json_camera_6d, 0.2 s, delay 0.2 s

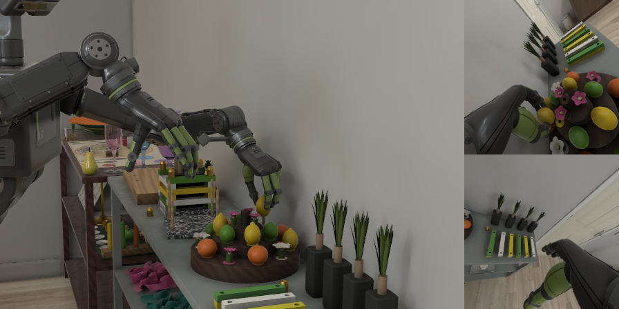R -125 23 1232, -1 98 20, 97 5 -24, 96, tips 15 -12 123, 21 106 124, 4 106 125, -13 107 122, -28 104 102. L 74 115 1689, 13 97 21, -64 -7 76, 27, tips 14 -26 124, 23 -69 125, 6 -68 125, -11 -42 56, -22 -41 51. Base. Camera 580, 1 -98 -19
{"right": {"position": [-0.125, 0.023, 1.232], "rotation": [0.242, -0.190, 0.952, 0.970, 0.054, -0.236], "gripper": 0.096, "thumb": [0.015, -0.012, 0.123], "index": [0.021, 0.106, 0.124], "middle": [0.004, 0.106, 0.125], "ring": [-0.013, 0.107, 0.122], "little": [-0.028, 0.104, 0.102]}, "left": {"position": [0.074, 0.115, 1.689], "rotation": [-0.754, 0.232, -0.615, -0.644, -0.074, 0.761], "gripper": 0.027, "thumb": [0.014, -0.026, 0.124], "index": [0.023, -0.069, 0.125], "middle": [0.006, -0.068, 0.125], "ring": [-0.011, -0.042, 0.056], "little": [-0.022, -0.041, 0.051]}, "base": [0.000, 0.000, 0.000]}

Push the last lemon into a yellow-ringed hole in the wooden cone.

{"right": {"position": [-0.125, 0.023, 1.232], "rotation": [0.242, -0.189, 0.952, 0.970, 0.054, -0.236], "gripper": 0.096, "thumb": [0.015, -0.012, 0.123], "index": [0.021, 0.106, 0.124], "middle": [0.004, 0.106, 0.125], "ring": [-0.013, 0.107, 0.122], "little": [-0.028, 0.104, 0.102]}, "left": {"position": [0.073, 0.125, 1.692], "rotation": [-0.754, 0.232, -0.615, -0.644, -0.074, 0.762], "gripper": 0.012, "thumb": [0.017, -0.053, 0.114], "index": [0.022, -0.055, 0.121], "middle": [0.006, -0.054, 0.119], "ring": [-0.010, -0.042, 0.056], "little": [-0.021, -0.041, 0.051]}, "base": [0.000, 0.000, 0.000]}
